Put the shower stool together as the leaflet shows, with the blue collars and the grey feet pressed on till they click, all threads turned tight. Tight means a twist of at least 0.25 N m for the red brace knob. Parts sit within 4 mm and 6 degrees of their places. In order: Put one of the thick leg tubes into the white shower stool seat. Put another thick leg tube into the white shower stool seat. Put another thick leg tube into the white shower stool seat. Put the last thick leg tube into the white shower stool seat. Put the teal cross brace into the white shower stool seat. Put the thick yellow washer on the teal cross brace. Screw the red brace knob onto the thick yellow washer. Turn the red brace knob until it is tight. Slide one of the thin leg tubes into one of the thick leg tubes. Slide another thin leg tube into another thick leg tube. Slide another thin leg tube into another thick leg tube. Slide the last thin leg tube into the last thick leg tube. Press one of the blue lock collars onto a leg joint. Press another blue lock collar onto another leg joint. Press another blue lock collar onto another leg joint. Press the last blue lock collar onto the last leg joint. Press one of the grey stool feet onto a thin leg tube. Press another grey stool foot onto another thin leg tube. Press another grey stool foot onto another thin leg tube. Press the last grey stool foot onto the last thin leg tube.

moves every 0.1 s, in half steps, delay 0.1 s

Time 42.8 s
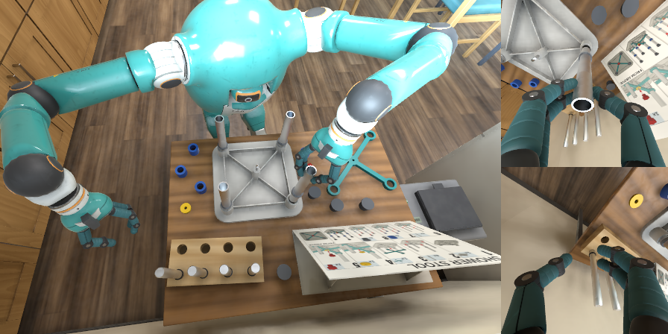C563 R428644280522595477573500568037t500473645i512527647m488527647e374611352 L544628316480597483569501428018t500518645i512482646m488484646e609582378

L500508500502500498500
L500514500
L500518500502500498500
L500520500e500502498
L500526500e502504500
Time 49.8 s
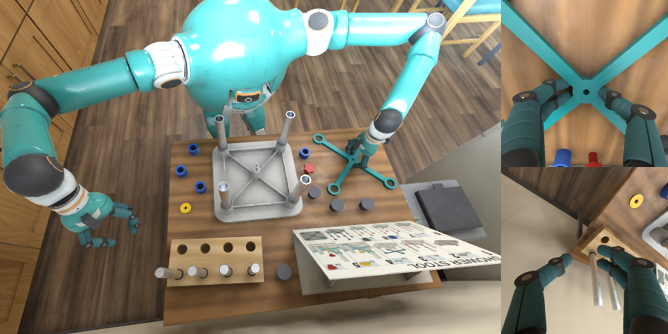C563 R428644280522595477573500568037t500473645i512527647m488527647e374611352 L609690362500600499512499401040t500528645i512471646m488471646e637602425

hold
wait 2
L500486498
L500470498
L500452498
L498436496
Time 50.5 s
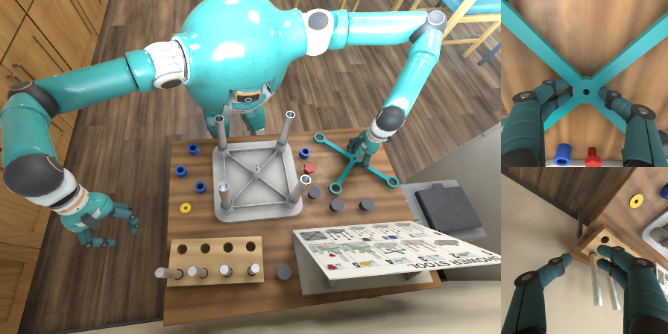C563 R428644280522595477573500568037t500473645i512527647m488527647e374611352 L609686362500600499512499401040t500528645i512471646m488471646e637601426

L491414488500500498500
L483398479
L468396466
L458402454
L445412445e484474433
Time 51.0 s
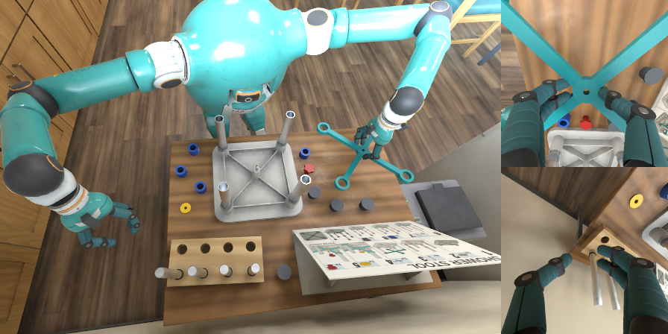C563 R428644280522595477573500568037t500473645i512527647m488527647e374611352 L604661356501600499512498401040t500528645i512471646m488472646e636595425

L437422441
L429428442
L423430444
L417428452
L414428460e454464428
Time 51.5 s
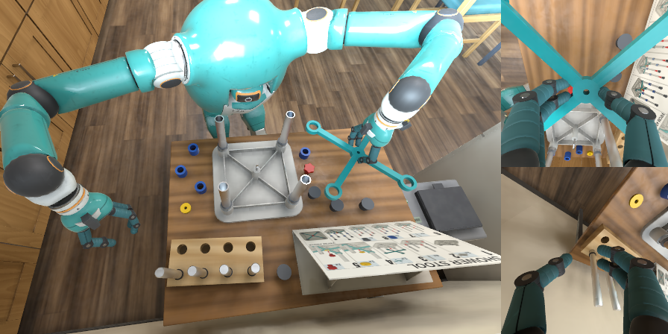C563 R428644280522595477573500568037t500473645i512527647m488527647e374611352 L585641341501600499512499401040t500528645i512471646m488472646e629589405

L410430473e451460437
L405436483e449462443
L398448493e445466445
L390460502e441468447
L386472508e439472449
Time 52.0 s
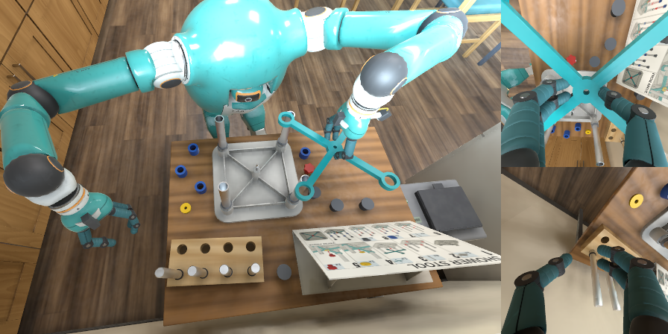C563 R428644280522595477573500568037t500473645i512527647m488527647e374611352 L559624336500600499512499401040t500528645i512471646m488472646e616579387

L384484510e435474451
L384498512e429478452
L387506514
L399512513500502502500
L413518513
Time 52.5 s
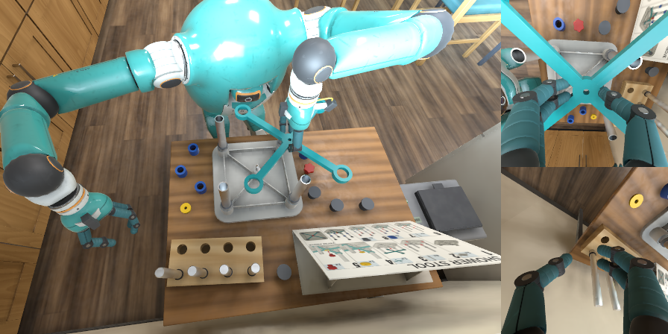C563 R428644280522595477573500568037t500473645i512527647m488527647e374611352 L528622339501600499512499401040t500528645i512471646m488472646e597573373

L432520510
L450520509
L470520506
L482518503
L492512500
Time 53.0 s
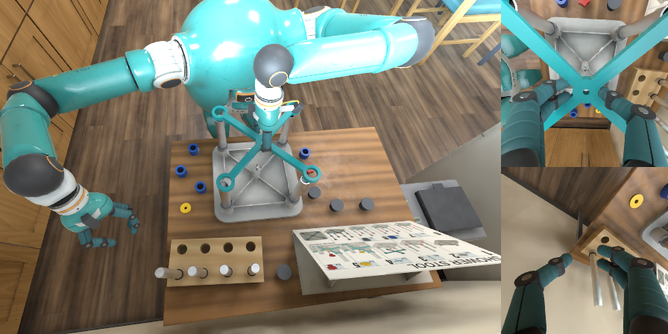C563 R428644280522595477573500568037t500473645i512527647m488527647e374611352 L514628341500600499511499401040t500528645i512471646m488472646e585573366

hold
L500502500
hold
hold
hold
L498500500500502500500
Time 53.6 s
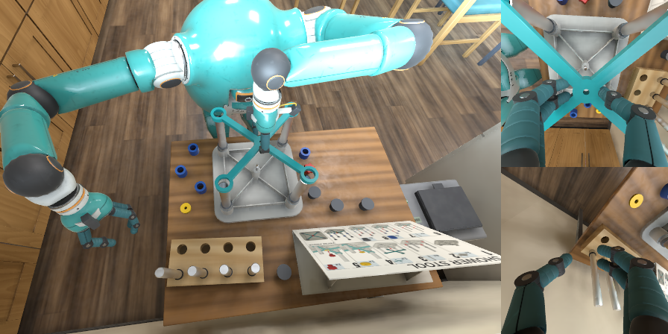C563 R428644280522595477573500568037t500473645i512527647m488527647e374611352 L513629341500600499511499401040t500528645i512471646m488472646e584574366

L498504500
L498510500502502500500
L498516500
L500516500
L500516500
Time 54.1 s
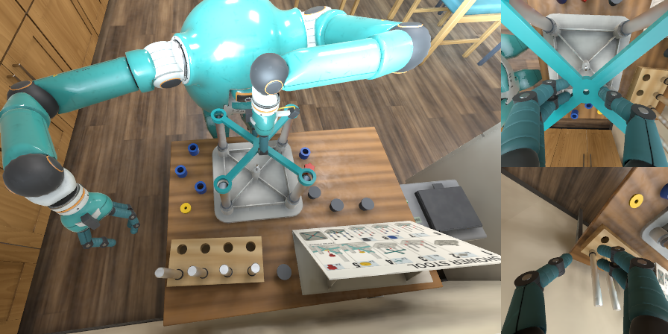C563 R428644280522595477573500568037t500473645i512527647m488527647e374611352 L513632341500600500510500400040t500528645i512471646m488472646e584575365

L500516500
L500520500
L500526500
L500538500
L500560500
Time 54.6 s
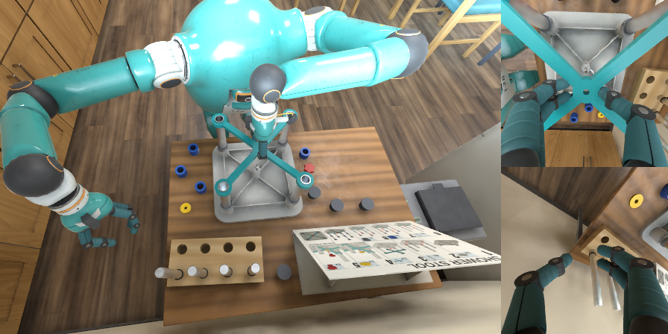C563 R428644280522595477573500568037t500473645i512527647m488527647e374611352 L513638341500600500510500400040t500528645i512471646m488472646e584578364

L500578500e505534488
L500580500e501534488
L500572500
L500558502
L500544500
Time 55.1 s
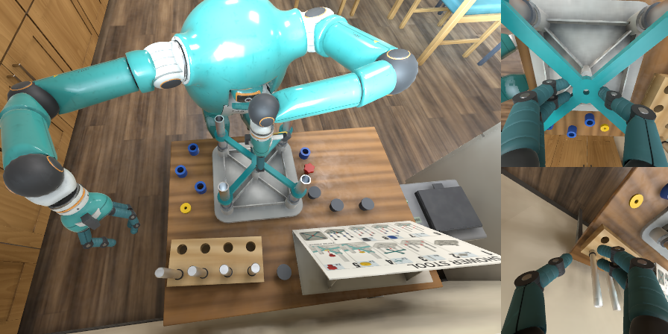C563 R428644280522595477573500568037t500473645i512527647m488527647e374611352 L513658341500600500510500400040t500528645i512471646m488472646e584587360

L500540500
L500540500
L500534500
L500526502
L500514502
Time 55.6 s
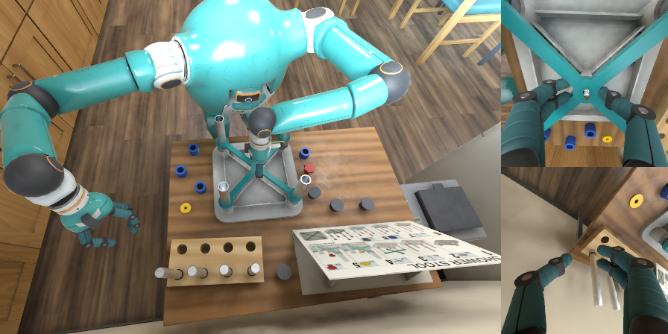C563 R428644280522595477573500568037t500473645i512527647m488527647e374611352 L513668341500600500510500400040t500528645i512471646m488472646e584593358

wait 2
Lt500475491i500521494m500521494
L500498500t500491498i500507499m500507499
Lt500501500i500499500m500499500
L500496500t500502500i500498500m500498500
L500486500t500503500i500497500m500497500
L500472500t500503500i500496500m500496500
L502454500t500504500i500496500m500496500
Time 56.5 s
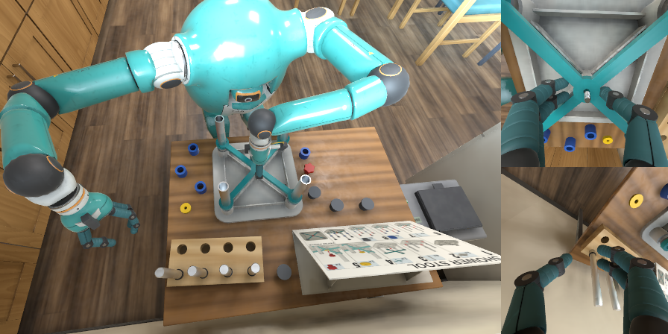C563 R428644280522595477573500568037t500473645i512527647m488527647e374611352 L513668341500600500510500400046t500531645i512468647m488469647e584593358

L510440499i500497500
L532430504
L559430509
L589444515e579470552
L611464518t500501501e596478567
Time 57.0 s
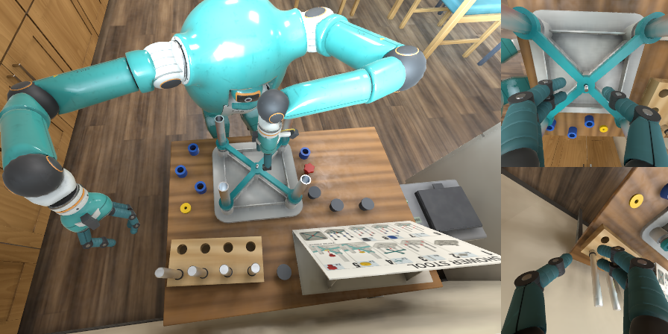C563 R428644280522595477573500568037t500473645i512527647m488527647e374611352 L520652342500600500510500400053t500535645i512465647m488465647e591585364

L621482520
L625492521
L625494521
L623494522500500500500
L623494522
